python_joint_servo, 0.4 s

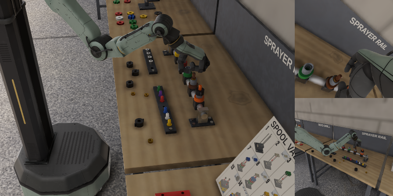R joints 30 40 86 16 -88 -21, 727 -289 948, 6 -2 -100, 99 -8 6, 19, tips 22 30 129, 23 83 130, 8 52 89, -14 48 79. Torso joints 580. Base. Camera 502 -1509 1685, 2 82 -58, 100 -3 -1
arm.servo_j([0.524, 0.689, 1.497, 0.271, -1.528, -0.365])
arm.gripper.move(0.019)
arm.move_thumb(0.022, 0.030, 0.129)
arm.move_index(0.023, 0.083, 0.130)
arm.move_middle(0.008, 0.052, 0.089)
arm.move_ring(-0.014, 0.048, 0.079)
torso.move(0.580)
base.move(0.000, 0.000, 0.000)

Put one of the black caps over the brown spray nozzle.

arm.servo_j([0.645, 0.609, 1.650, 0.277, -1.621, -0.352])
arm.gripper.move(0.028)
arm.move_thumb(0.021, 0.024, 0.128)
arm.move_index(0.022, 0.089, 0.130)
